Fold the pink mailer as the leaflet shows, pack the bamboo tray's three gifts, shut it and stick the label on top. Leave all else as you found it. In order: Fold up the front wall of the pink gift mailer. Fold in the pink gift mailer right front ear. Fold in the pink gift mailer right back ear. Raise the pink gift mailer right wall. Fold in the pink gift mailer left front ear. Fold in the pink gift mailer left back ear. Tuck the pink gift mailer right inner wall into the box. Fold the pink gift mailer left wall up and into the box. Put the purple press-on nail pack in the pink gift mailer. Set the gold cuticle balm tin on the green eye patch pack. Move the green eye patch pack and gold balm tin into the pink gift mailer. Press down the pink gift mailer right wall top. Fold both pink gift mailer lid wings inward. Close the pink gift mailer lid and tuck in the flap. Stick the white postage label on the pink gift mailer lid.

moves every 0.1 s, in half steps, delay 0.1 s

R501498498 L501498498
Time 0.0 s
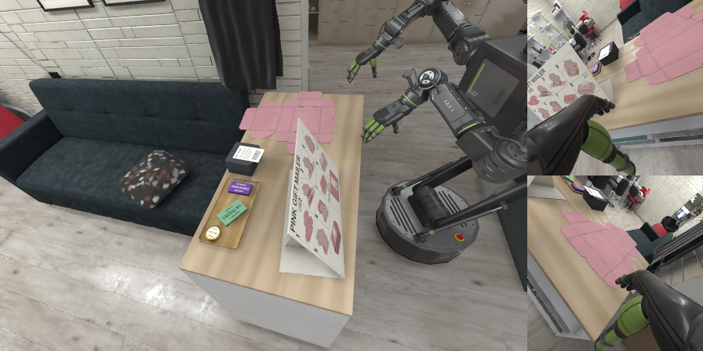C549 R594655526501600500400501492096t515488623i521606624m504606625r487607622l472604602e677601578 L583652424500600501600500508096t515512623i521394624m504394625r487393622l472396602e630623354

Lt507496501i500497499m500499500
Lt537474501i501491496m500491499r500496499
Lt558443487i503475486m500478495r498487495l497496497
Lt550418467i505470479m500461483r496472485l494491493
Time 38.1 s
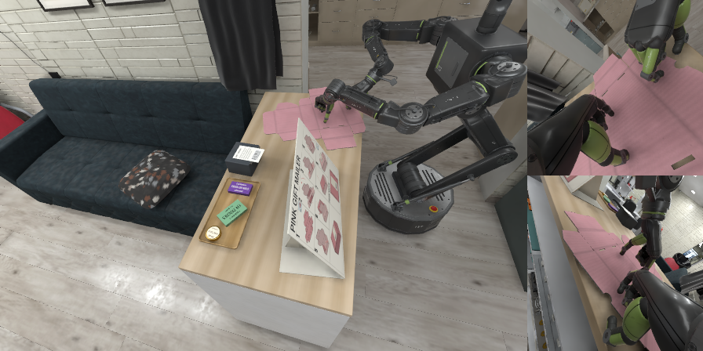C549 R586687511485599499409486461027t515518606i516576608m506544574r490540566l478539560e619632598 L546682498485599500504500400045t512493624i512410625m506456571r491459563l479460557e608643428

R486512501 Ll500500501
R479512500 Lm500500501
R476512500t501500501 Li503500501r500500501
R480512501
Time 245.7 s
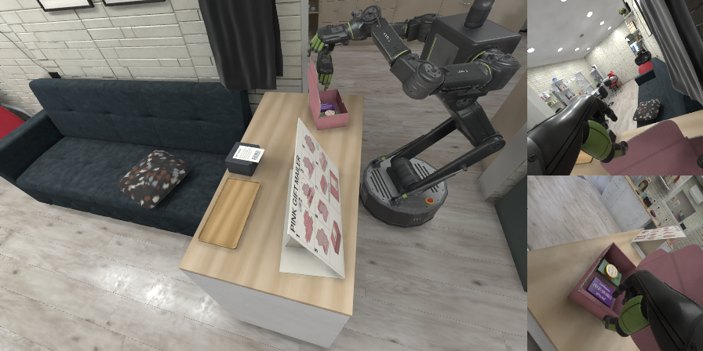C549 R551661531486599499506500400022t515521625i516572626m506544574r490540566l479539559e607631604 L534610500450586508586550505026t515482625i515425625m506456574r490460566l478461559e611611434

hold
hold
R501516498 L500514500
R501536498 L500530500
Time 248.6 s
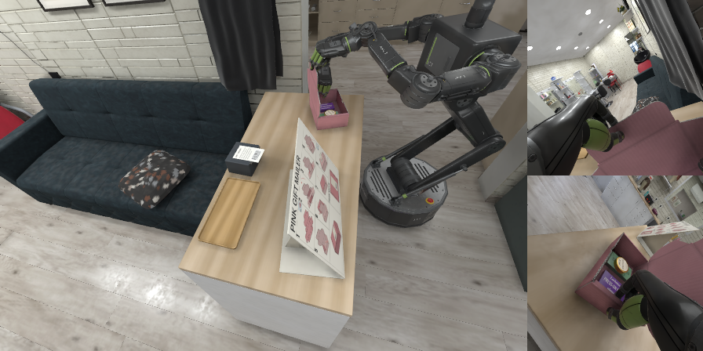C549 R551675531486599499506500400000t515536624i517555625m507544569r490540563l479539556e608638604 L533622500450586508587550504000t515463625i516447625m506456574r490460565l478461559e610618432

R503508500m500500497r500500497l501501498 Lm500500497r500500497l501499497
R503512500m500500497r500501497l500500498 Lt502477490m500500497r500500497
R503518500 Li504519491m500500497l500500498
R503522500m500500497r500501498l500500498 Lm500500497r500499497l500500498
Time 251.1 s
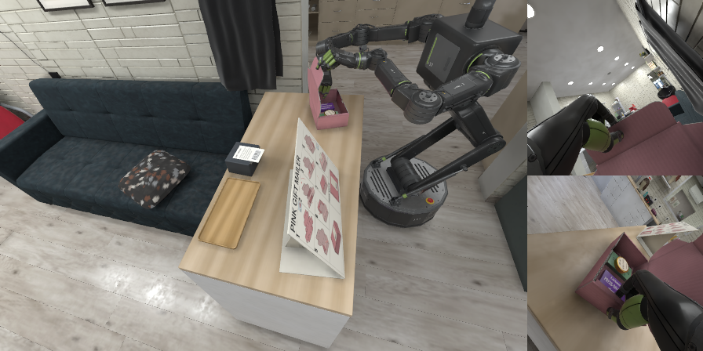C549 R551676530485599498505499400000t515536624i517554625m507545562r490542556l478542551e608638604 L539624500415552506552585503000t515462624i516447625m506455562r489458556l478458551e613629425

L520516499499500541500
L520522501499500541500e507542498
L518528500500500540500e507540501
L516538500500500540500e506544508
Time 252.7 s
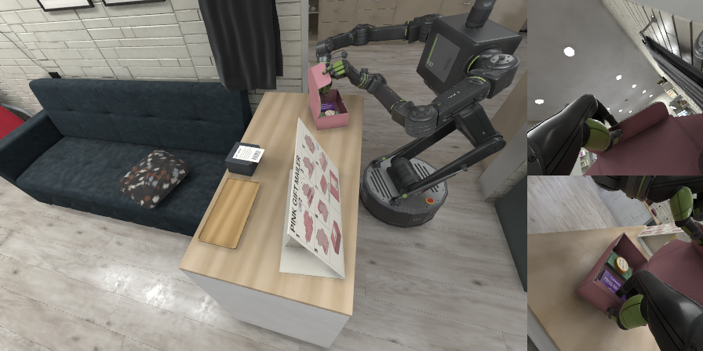C549 R551676530485599498505499400000t515536624i517554625m507545562r490542556l478542551e608638604 L545631500402521505521598501000t515459624i516447625m506455562r490457556l478458551e616644424

hold
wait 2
L503500500
L502502501
hold
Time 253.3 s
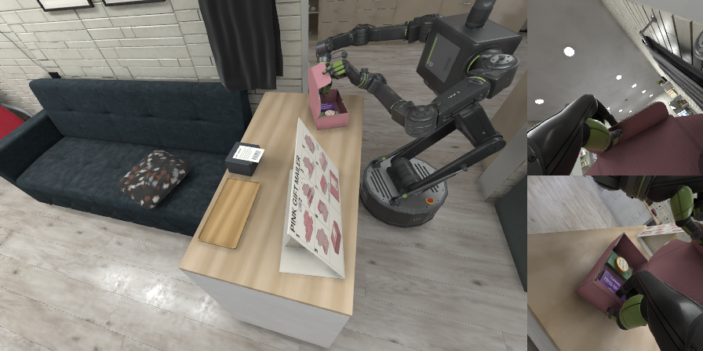C549 R551676530485599499505499400000t515536624i517554625m507545562r490542556l478542551e608638604 L545631500402521505521598501000t515459624i516447625m506455562r490457556l478458551e616644424

hold
hold
R503514500t501512496i501489496 Lt502490497i502511496
R503510500t500499500i500499500 Lt500501500i500501500
Rt500498500i500502500 Lt500502500i500498500
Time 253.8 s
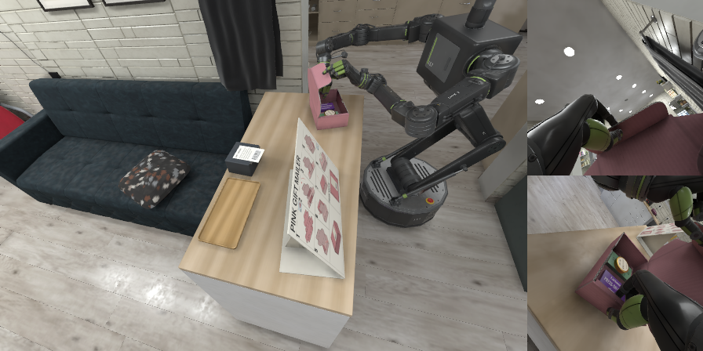C549 R551676530485599499506500400000t515535624i516554625m507545562r490542556l478542551e608638604 L545631500402520505521598501000t515459624i516446625m506455562r490457556l478458551e616644424

Rt500496500i500504500 L503496500500500497500t500504500i500497500
Rt500491500i499512500m500499503r500499502l500499501 L513476498502500483500t500511500i499490499m500500502r500501502l500501501
R503502503t501482500i499520500m500499505r501497503l501497503 L524454497502500467500t500520501i499478499m500501507r500500504l500501504e495458490
Rt501487500i499516500m500498511r500499506l501498505 L541444493506500463500i499481499m500501505r500501504l500501503e495448488
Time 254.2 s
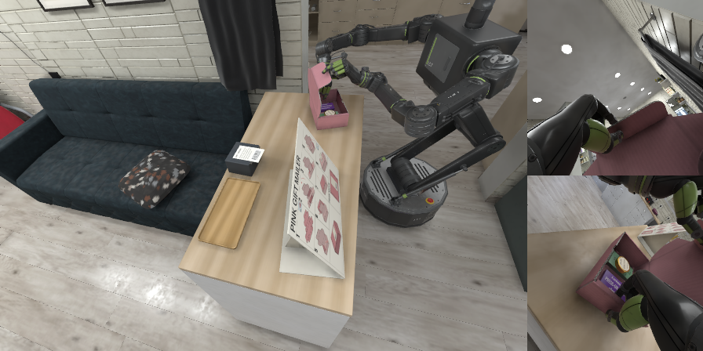C549 R551677530486599499506500400011t514528624i516563625m507545562r490542557l478541551e608638604 L546629501405529506530596502005t515467624i516439625m506455563r490458557l478459552e615640423

R503498503t500493500r500499504 L550446485513504461500i499490500m500501507r501503504l501501505e500454487
R503470500i500502500m499500514r500500503l500500502 L532462467524508460500m500500506r500502504l501500503e514476465
R504438498500502497500t500501500m499501512r500500502l500500503 L506478447537512460500i500501501r500501505l500500503e529492448
R513414503492512493500t500501500m499501505r500500502 L492492435544514461500m500500503l500500502e541502435
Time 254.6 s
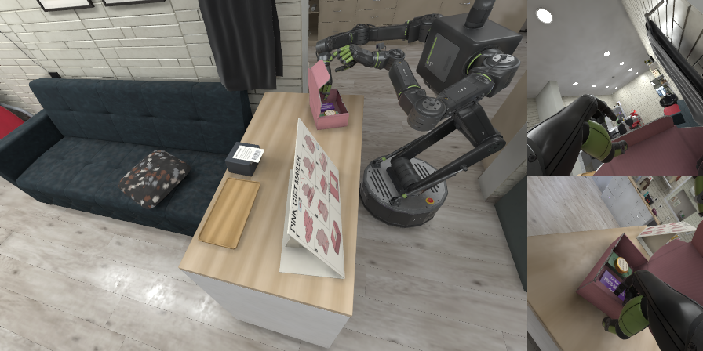C549 R551672531486599499506500400026t515518624i515575625m506543575r490540562l478539556e608635604 L554620496418554516556582513026t515481625i515424625m506457572r490460563l478460557e618633416

R528412511485522487500m500500499r500500502l500500503 L487498433546514463500
R535424520477534480500m500500497r500500502 L482506432546514463500r500500501
R535440527471542475500r500500502 L475516431546514463500l501501501
R515456534468546473500m500500498r500500502l501500501 L465534427544514464500
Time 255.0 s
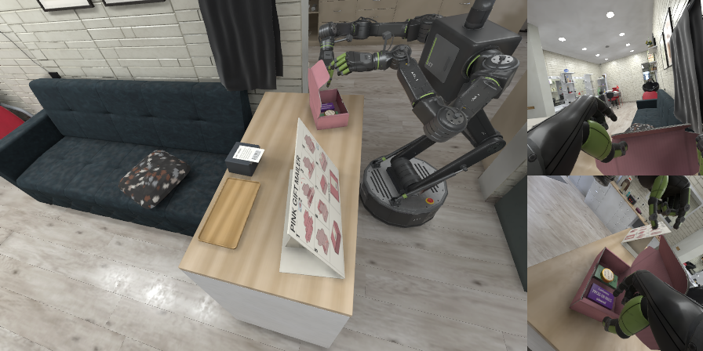C549 R556656533494599490489490401026t515519624i515575625m506543576r490540564l478539559e611632610 L552620484435564542576559528026t515481625i515425626m506457574r490460566l478460559e626635405

R494462537465548473500 L458548424541512464500
R477468536465548473500 L453556423540512466500e543512466
R469470536467548471500 L450560423539512467500
R467476535468548473500e526502525 L452560424537512469500
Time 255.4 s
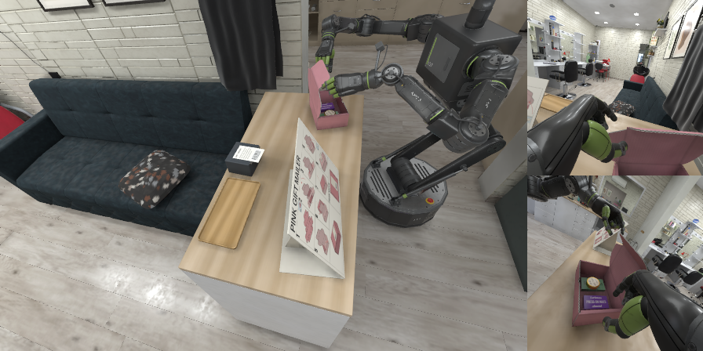C549 R555648539507594465451473417026t515519624i515575625m506544574r490540566l479539560e619633620 L543630468457560568590526534026t515481625i515425626m506457574r490460566l479461559e637639395

R466480534468548473500e523498522 L458556429535510472500
R467486529468546473500 L476530458523506483500
R466492527467548474500 L495508488
R466496527467548474500
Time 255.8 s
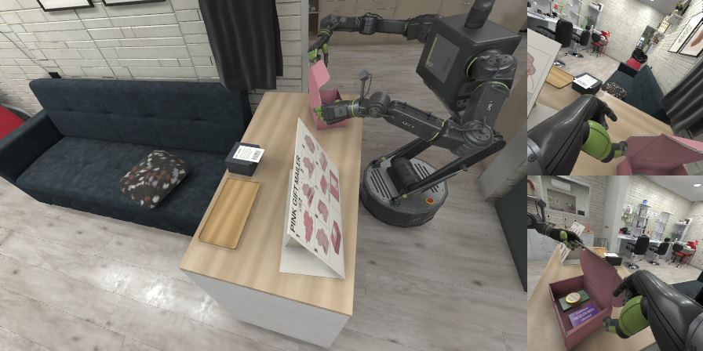C549 R546643546508578438417471453026t515519624i515575625m506544574r490540566l479539560e625634626 L535640454473547584595500531026t515481625i515425626m506457574r490460566l479461559e639642394

R466498524467548474500
R467500519468548473500 L503498503
R467502517468548473500
R467502517467548474500
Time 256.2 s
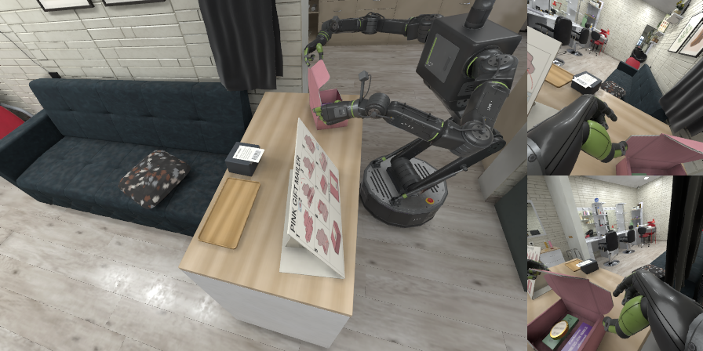C549 R539642550498563422402482488026t515519624i515575625m506544574r490540566l479539560e628634628 L535640454473547584595500531026t515481625i515425626m506457574r490460566l479461559e639641394

R471502515468546475500
R484498510479528484500
R496496502492510493500e500492500
hold
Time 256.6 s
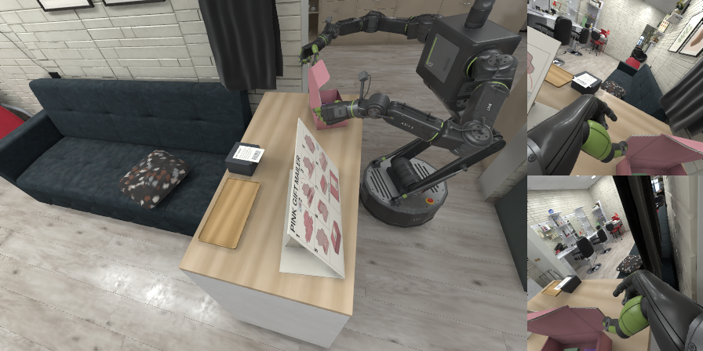C549 R532642553482547414402499519026t515519624i515575625m506543574r490540566l479539560e629633629 L535640454473547584595500531026t515481625i515425626m506457574r490460566l479461559e639641394

hold
hold
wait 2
L504496498
hold
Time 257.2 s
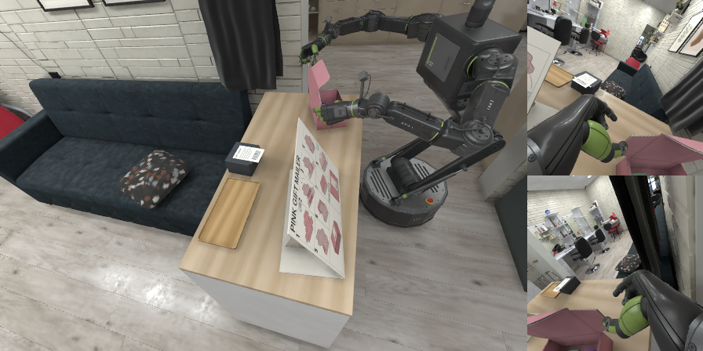C549 R532642553482547414402500521026t515519624i515575625m506543574r490540566l479539560e629632629 L535640454473547584595500531026t515481625i515425626m506457574r490460566l479461559e639641394

hold
hold
R502504483 L501502517
R502508464500498500500 L501508533
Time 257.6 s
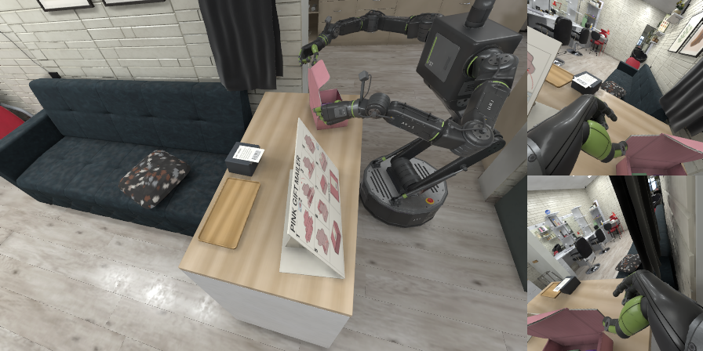C549 R532642552482547414402500521026t515519624i515575625m506543574r490540566l479539560e629632629 L535640455473547584595500531026t515481625i515425626m506457574r490460566l479461559e640641394

R503510457 L501510538
R501508459500498500500 L503510537502498501500
R501508459 L503508537
R501508462500498500500 L502508534
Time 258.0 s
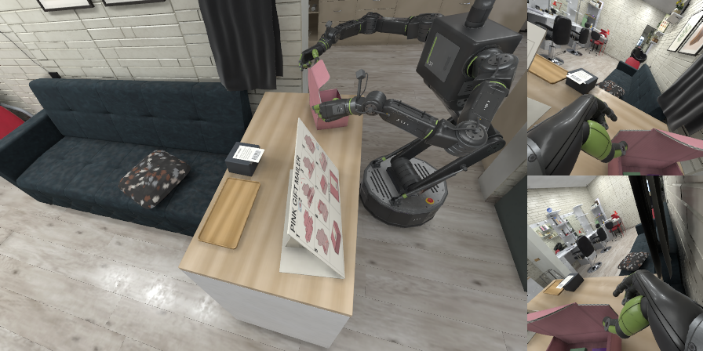C549 R532645543483547413402500519026t515519624i515575625m506544574r490540566l479539560e626633626 L535643463472547584595500532026t515481625i515425626m506457574r490460566l479461559e637642396

R503504479 L503504521
R504500493
R503498500
hold
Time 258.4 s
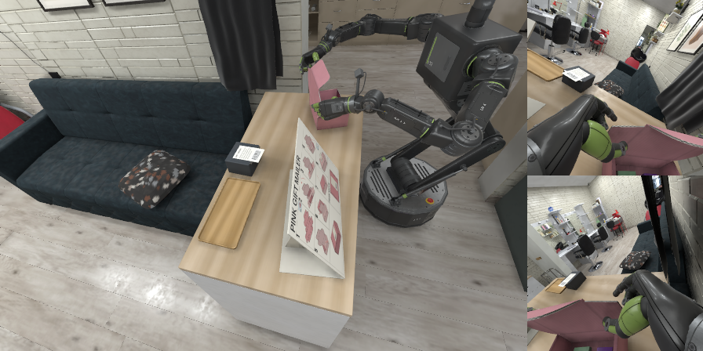C549 R532646539484547413402500518026t515519624i515575625m506544574r490540566l479539560e623634624 L535644467472547584595500532026t515481625i515425626m506457574r490460566l479461559e636644398

Rt500505500i499496500 Lt500494500i500506500
hold
Rt500505500i500495500 Li500506500
Rt500504500i500495500 Lt500495500i500506500
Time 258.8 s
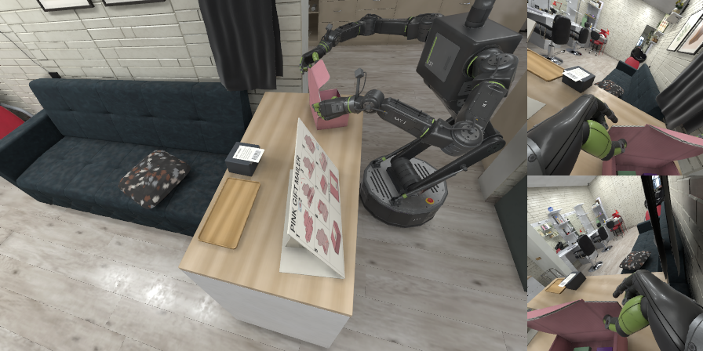C549 R532646539484547413402500518019t515523624i515572625m506543574r490540566l479539560e623634624 L535644467472547584595500532018t515476625i515430626m506457574r490460566l479461559e636644398

Rt500504500i500495500 Lt500495500i500506500
Rt500504500i500495500 Lt500495500i500506500
Rt500504500i500495500 Lt500495500i500506500
Rt500504500i500495500 Lt500495500i501506500
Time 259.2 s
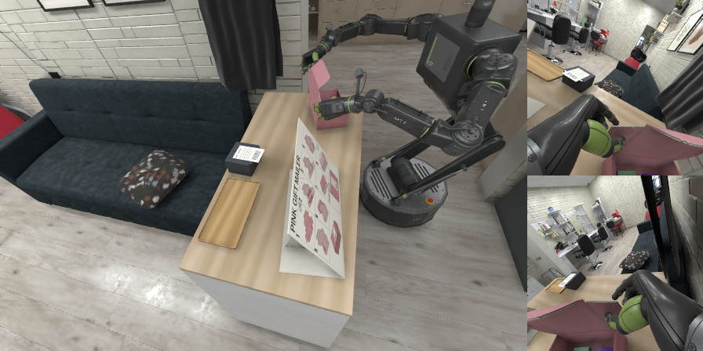C549 R532646539484547413402500518013t515527624i515567625m506543574r490540566l479539560e623634624 L535644467472547584595500532010t515471625i515436626m506457574r490460566l479461559e636644398

Rt500505500i500495500 Lt500495500i501507500
Rt500504500i501495500 Lt500495500i501507500
Rt500505500i501495500 Lt500495500i501507500
Rt500505500i501495500 Lt500495500i501506499
